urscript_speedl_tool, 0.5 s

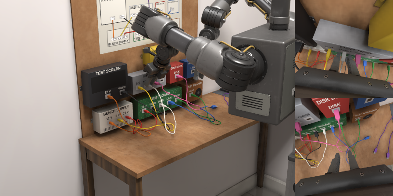R 217 567 1807, -18 96 22, 78 0 63, 25. L -5 585 1784, -37 82 44, 76 0 65, 22. Base. Camera 780, -1 35 94, 100 2 0

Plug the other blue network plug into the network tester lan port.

speedl(in_tool([0.022, 0.088, 0.027, -0.36, 0.24, 0.97]), a=5) # right
rq_move(198) # right
speedl(in_tool([-0.082, -0.129, -0.105, -0.21, -0.23, -0.21]), a=5) # left
rq_move(195) # left
set_base([0.000, 0.000, 0.000])
